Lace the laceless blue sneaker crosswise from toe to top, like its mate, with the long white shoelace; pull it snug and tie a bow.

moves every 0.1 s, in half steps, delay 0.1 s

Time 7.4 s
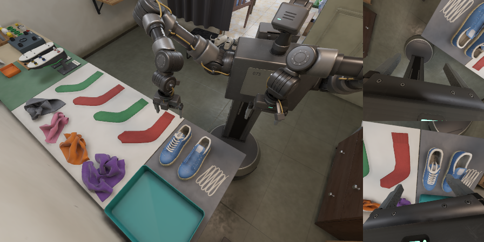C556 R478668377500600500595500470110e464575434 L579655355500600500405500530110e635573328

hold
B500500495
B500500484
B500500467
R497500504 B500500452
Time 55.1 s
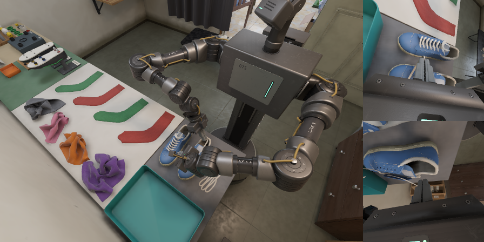C556 R522699357536584459559513579001e446628418 L489697337467577554558471576001e574628292

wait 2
L499514498e496500500
L501528497
L501536497
L503536496
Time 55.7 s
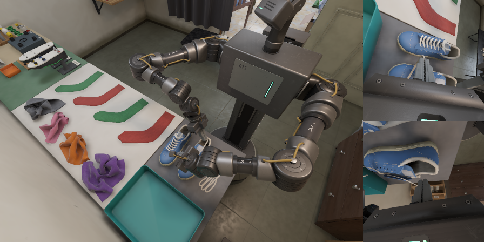C556 R522699357536584459559513579001e446628418 L489700337467577554558471576001e574628292

L503532496
L505528497
L504518498
hold
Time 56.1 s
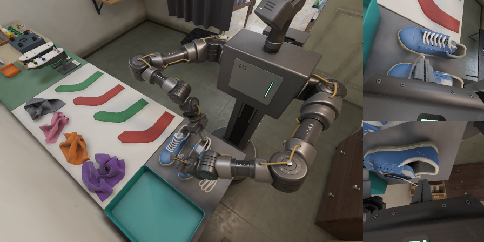C556 R522699357536584459559513579001e446628418 L490706336467577554558471576001e574632292

hold
hold
L503502501496500493500
L503504501491500487500
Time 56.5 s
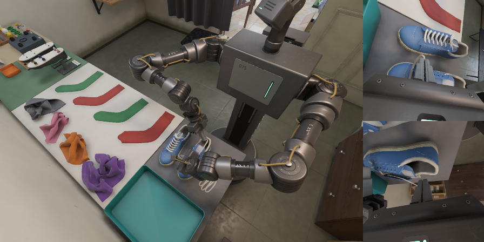C556 R522699357536584459559513579001e446628418 L490707336467577554558471576001e574633292

L505506502487502479500
L506508499487502479500
L506508499492502484500
L507508496
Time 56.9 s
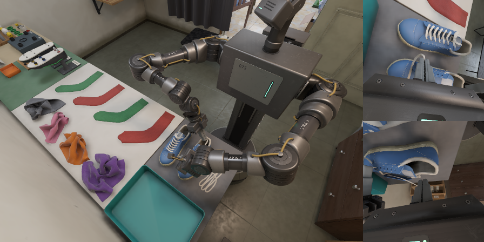C556 R522699357536584459560513579001e446628418 L491709336478584549555469578001e568629297

L509506496
L511506495499502503500
L509506496501504506500
L508506494501504506500
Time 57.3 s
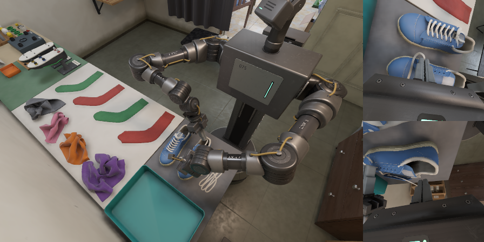C556 R522699357536584459559513579001e446628418 L493710335479585548555470578001e567629298

L506506495501502506500
L504504496502502504500
L504502498501502502500
hold
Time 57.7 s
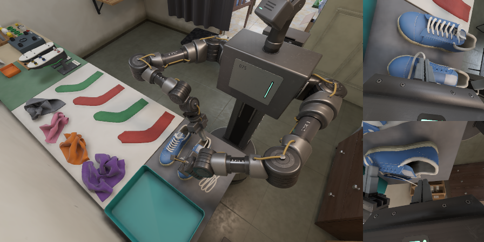C556 R522699357536584459559513579001e446628418 L494711335477584549558471576001e570630295

hold
hold
L500500500500500500510
hold
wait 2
